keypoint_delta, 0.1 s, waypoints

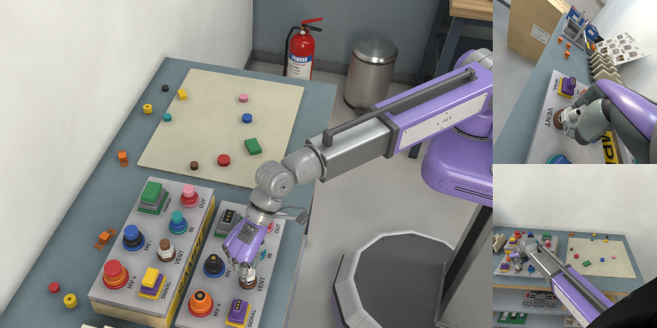R 11 1018 637, -2 100 0, -58 -1 -81, 9, tips 16 26 122, 16 67 123, 7 33 70, -8 29 64, -17 31 57. Base. Camera 1086, 1 72 69, 100 -1 0

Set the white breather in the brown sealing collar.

R500503500495500492505500507t502522493i503477494m500500500r500500499l500500501 B500500500
